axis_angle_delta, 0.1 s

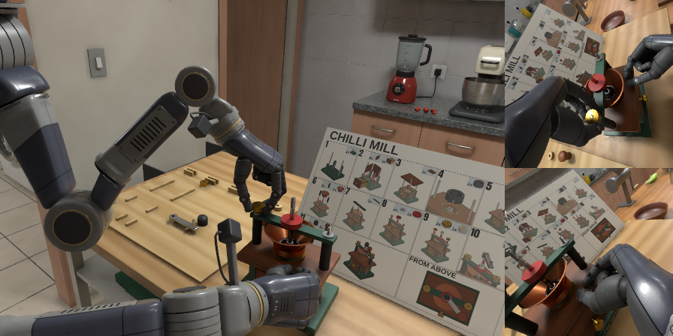R 512 -36 987, 44 80 -41, 88 -48 1, 0, tips 19 34 124, 17 55 124, 6 44 73, -10 40 64, -21 40 58. L 484 76 1063, 0 0 -100, -91 41 0, 16, tips 22 -31 124, 26 -63 126, 4 -60 124, -9 -41 57, -22 -41 52. Base. Camera 270 -473 1392, 31 86 -40, 94 -33 3

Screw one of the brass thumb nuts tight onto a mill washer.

right position: 0.0 0.2 -1.0; rotation: -0.47 0.82 0.33 1.2; gripper: 0.3; thumb: -0.3 -0.1 0.0; index: -0.2 0.5 0.2; middle: 0.0 0.0 0.0; ring: 0.0 0.0 0.0; little: 0.0 0.0 0.0
left position: 0.1 -0.1 -0.1; rotation: 0.01 0.59 -0.80 0.3; gripper: 2.1; thumb: -0.1 0.3 0.0; index: 0.0 -0.4 0.0; middle: 0.0 -0.3 0.0; ring: 0.0 0.0 0.0; little: 0.1 0.0 0.0
